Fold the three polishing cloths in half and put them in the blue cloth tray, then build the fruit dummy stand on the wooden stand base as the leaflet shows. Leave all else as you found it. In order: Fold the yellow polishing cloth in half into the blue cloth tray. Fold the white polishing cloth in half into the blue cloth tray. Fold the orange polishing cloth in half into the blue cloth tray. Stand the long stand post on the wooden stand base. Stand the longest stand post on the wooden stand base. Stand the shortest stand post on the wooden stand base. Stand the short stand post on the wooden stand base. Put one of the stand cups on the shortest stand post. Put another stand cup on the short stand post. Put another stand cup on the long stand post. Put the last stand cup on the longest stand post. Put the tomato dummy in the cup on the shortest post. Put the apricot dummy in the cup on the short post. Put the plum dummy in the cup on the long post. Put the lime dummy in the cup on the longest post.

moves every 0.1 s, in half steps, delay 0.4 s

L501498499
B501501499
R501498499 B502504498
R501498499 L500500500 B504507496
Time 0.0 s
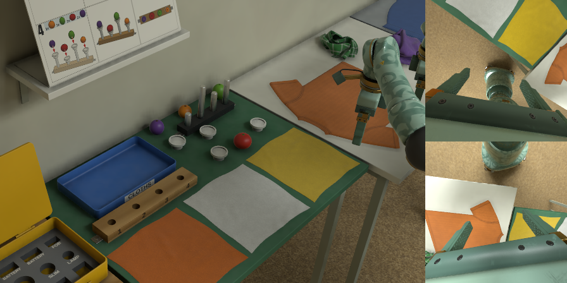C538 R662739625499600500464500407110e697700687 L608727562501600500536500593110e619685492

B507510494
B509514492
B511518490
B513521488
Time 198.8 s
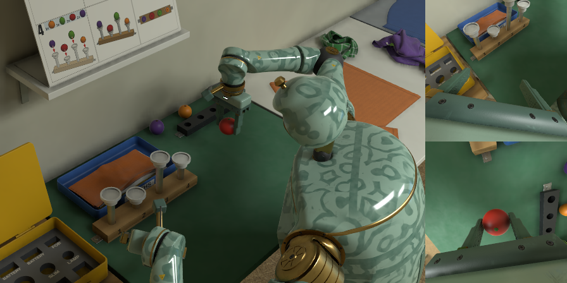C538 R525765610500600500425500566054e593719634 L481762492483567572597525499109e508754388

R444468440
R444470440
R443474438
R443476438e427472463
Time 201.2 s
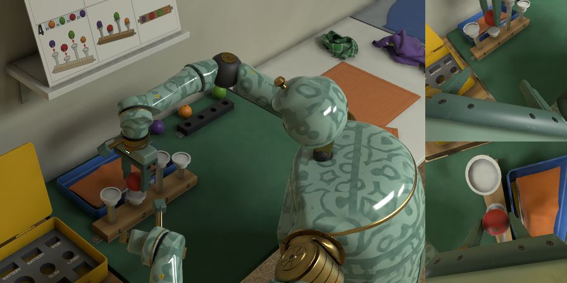C538 R466767545500600500425500566054e520708594 L481762492483567572597525499109e508754388

R503512500
R503512500
R500510500
R500510500
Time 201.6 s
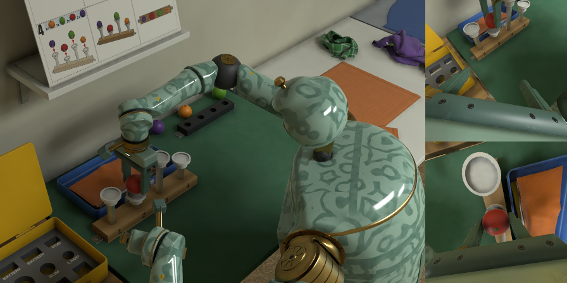C538 R466769545500600500425500566054e520709594 L481762492483567572597525499109e508754388

R501508499
R503504500
R501506501
hold
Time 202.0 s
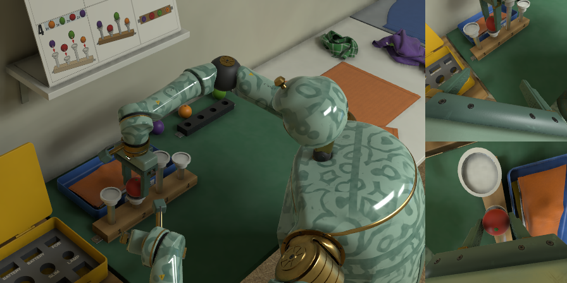C538 R466772545500600500425500566054e520711594 L481762492483567572597525499109e508754388

hold
R503502500
R503500500501500499512
hold
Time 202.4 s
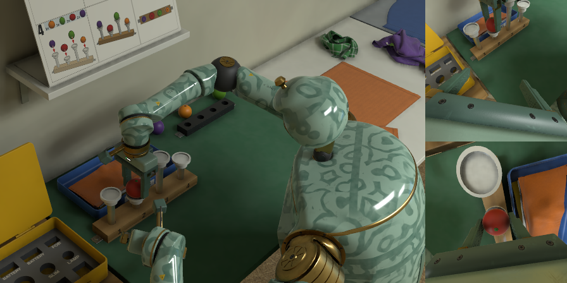C538 R466772545500600499425500566054e520711594 L481762492483567572597525499109e508754388

hold
hold
R500496500500500500504
R500494500
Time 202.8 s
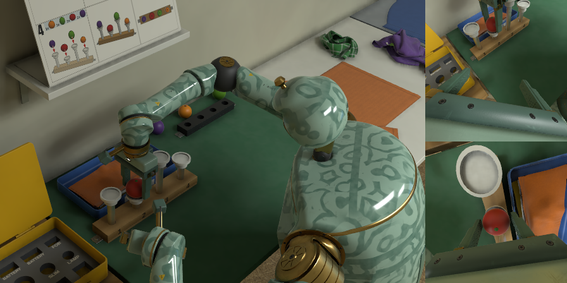C538 R467772545500600500425500566066e520711594 L481762492483567572597525499109e508754388

R500490500
R501476499
R501460499
R501454499
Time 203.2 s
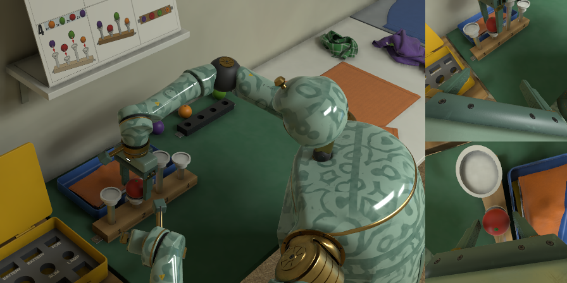C538 R467772545500600500425500566070e520711594 L481762492483567572597525499109e508754388

R501456501
R501472501
hold
hold
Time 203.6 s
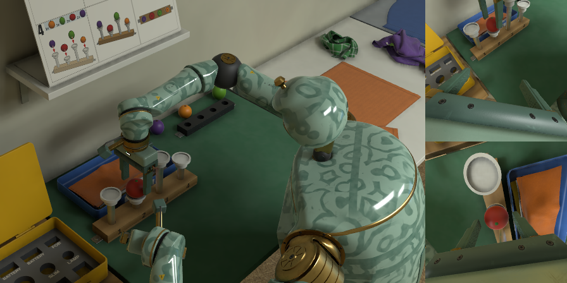C538 R467766545500600500425500566070e520708594 L481762492483567572597525499109e508754388

hold
R513482502500504503500
R526464509498508504500
R537454521498518507500
R543458534499526508500
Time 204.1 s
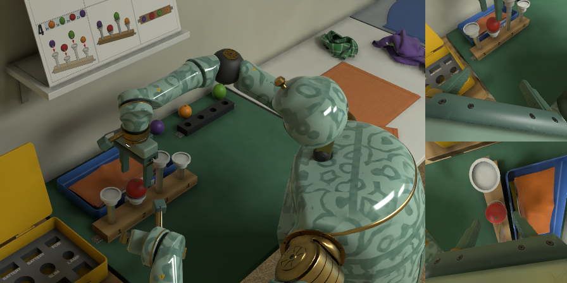C538 R467762545500600500425500566070e521705593 L481762492483567572597525499109e508754388

R547466547501530510500
R549474555501532513500
R549482561501534513500
R547490565499536511500
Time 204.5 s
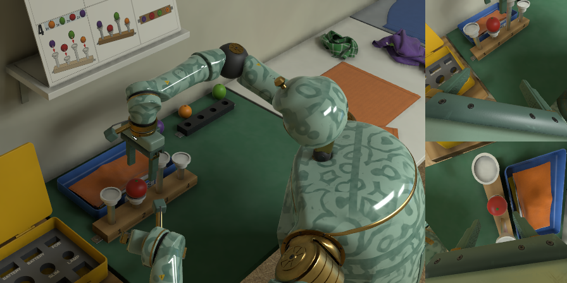C538 R471756547497600499430498571070e525702598 L481762492483567572597525499109e508754388

R544496568499536511500
R541500570499534511500
R540502572499534511500
R540504572501536513500
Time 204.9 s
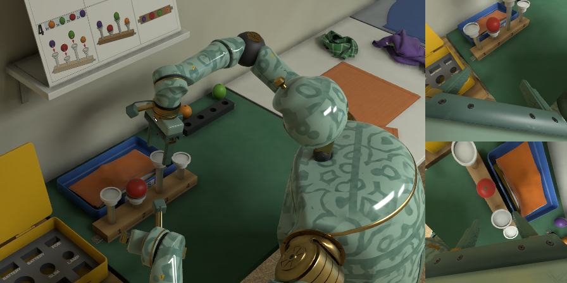C538 R481750559488599501449493585070e537700611 L481762492483567572597525499109e508754388

R537508574501534513500
R532510578499532511500
R530514583501532510500
R529518584501532510500
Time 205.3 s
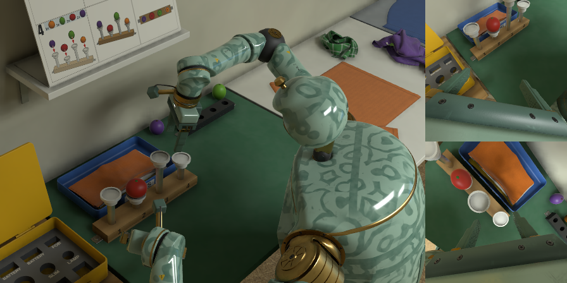C538 R490750573479598504473490596070e551703623 L481762492483567572597525499109e508754388

R527518585501532513500
R526518587501532513500
R527518588499534511500
R527518588499534511500
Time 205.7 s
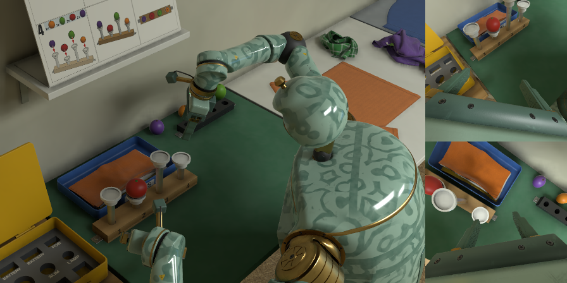C538 R497752590472596510498490599070e568709631 L481762492483567572597525499109e508754388

R524520588502532511500
R522522588502532511500
R512524586501530510500
R505526584501526510500
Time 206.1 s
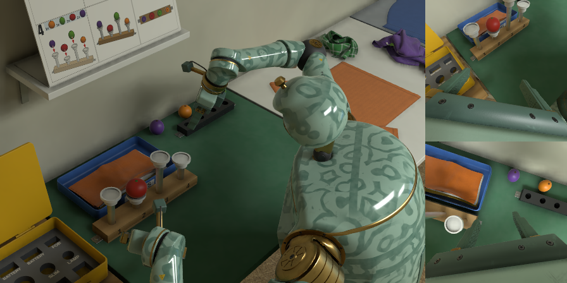C538 R502756609467593516523491597070e583716634 L481762492483567572597525499109e508754388

R495530585501522510500
R488534583499522508497
R484538581501520507497
R481540575501520507500
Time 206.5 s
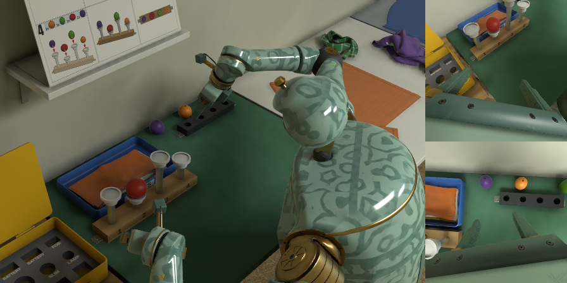C538 R506761628464590524545494589070e595721634 L481762492483567572597525499109e508754388

R479542564501516507500
R477544552502510506500
R479542537501506504500
R483534523
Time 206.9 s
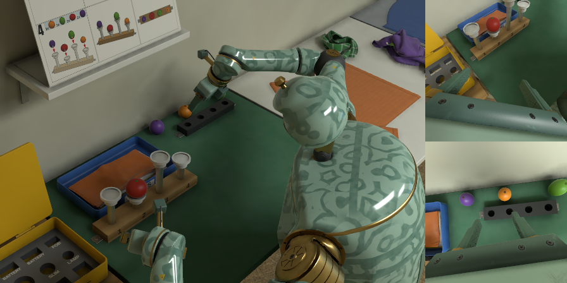C538 R504769646463588530559498581067e596723634 L481762492483567572597525499109e508754388

R489518512
hold
hold
hold
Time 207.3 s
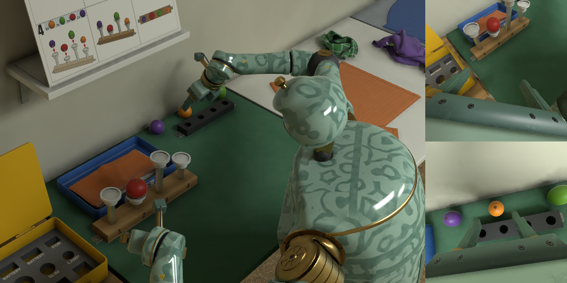C538 R499778657463587533566500575067e592723634 L481762492483567572597525499109e508754388

hold
hold
hold
hold
R499504501
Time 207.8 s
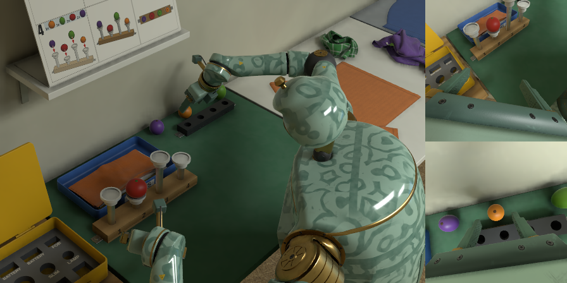C538 R498780659462586533566500575067e590724634 L481762492483567572597525499109e508754388

R496508504
R494516505
R493520507500500500497e486492502
R491522508e482494500
R490518509
R493522507
R491518508
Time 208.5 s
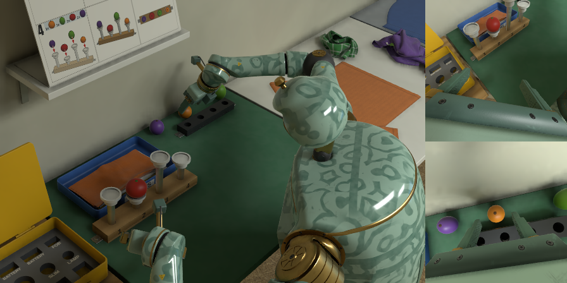C538 R497782660462587533566500575067e589724634 L481762492483567572597525499109e508754388

R494514505
R496510504500500500497
hold
hold
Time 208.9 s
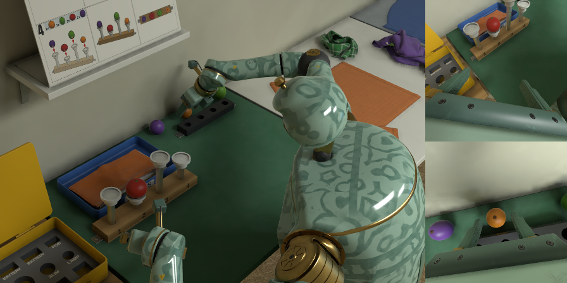C538 R495787661462587533566500575064e586723634 L481762492483567572597525499109e508754388

hold
hold
hold
R501498499500500500496
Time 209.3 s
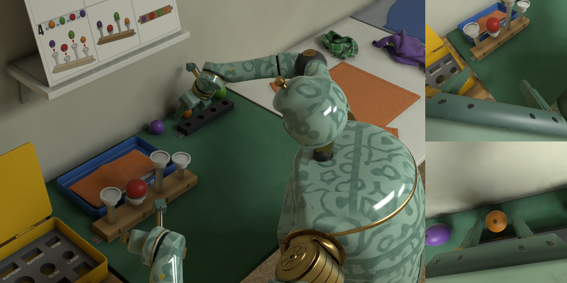C538 R494790662463587533566500575061e584724634 L481762492483567572597525499109e508754388

hold
R500498500500500500496
R500500500500500500496
R500500500500500500496
R503498500500500500496
R503498500500500500496
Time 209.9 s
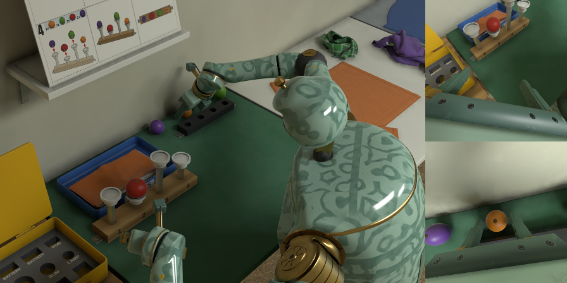C538 R494790662463587533566500575057e584724634 L481762492483567572597525499109e508754388

R501498499500500500496
R500500500500500500496
R500500500500500500496
R500500500500500500496
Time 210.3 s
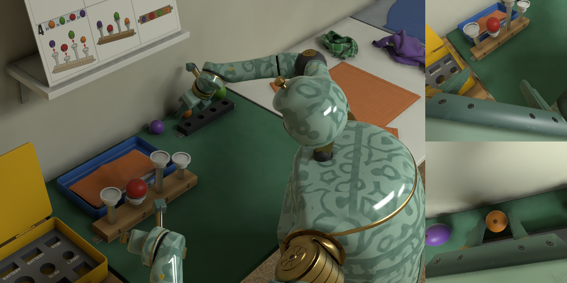C538 R494790662463587533566500575049e584724634 L481762492483567572597525499109e508754388

hold
R500500500500500500496
hold
hold
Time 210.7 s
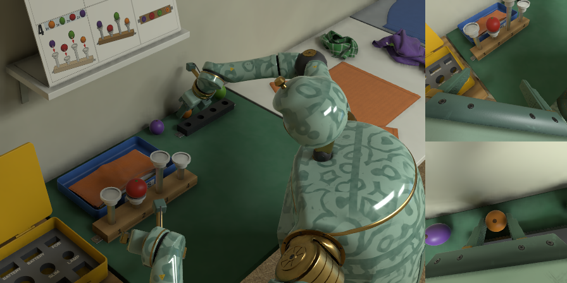C538 R494790662463587533566500575043e584724634 L481762492483567572597525499109e508754388

R500494500
R500486500
R501478499
R503472497
R506466486
R511462474
R515458460
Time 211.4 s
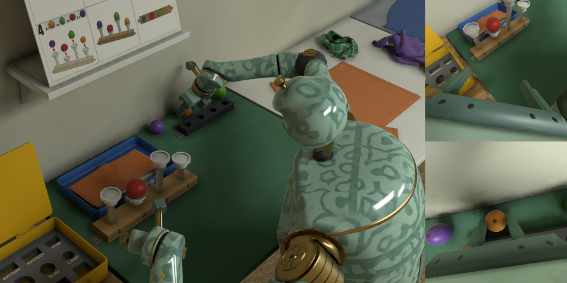C538 R494788662463587533566500575042e584723634 L481762492483567572597525499109e508754388

R515458447
R514460437
R513462430
R510464424
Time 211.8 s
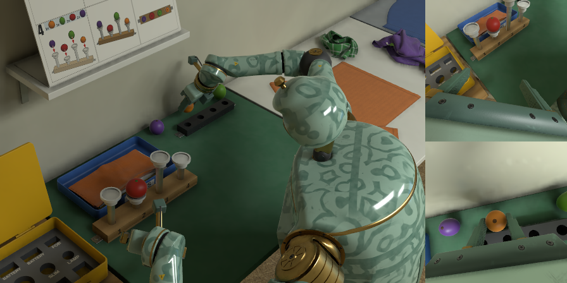C538 R495781659463587533566500575042e587723634 L481762492483567572597525499109e508754388

R510466421
R509466420
R509468420
R506470420
